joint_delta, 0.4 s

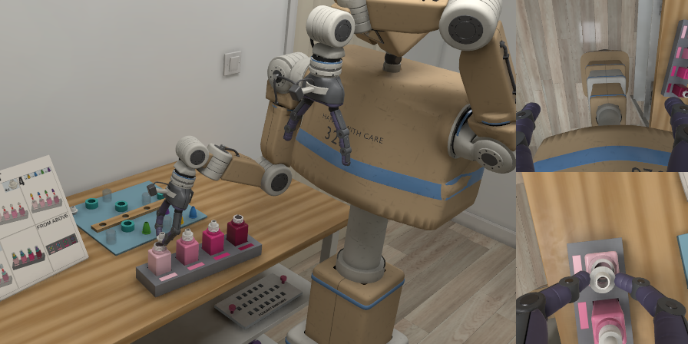R joints -1 2 12 122 5 -102 88, 358 -373 139, 31 -9 -95, -26 -97 0, 23, tips 0 -20 146, 0 20 146. L joints 153 -6 -108 88 -63 64 -81, 283 19 509, 0 0 -100, 0 -100 0, 126, tips 0 75 146, 0 -74 147. Torso joints 684. Base. Camera 1166 674 973, -66 -61 -44, -70 71 7

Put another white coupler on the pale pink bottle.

R508500501477501516497485t500506498i500491497 L500500501501500500500500 B500500500
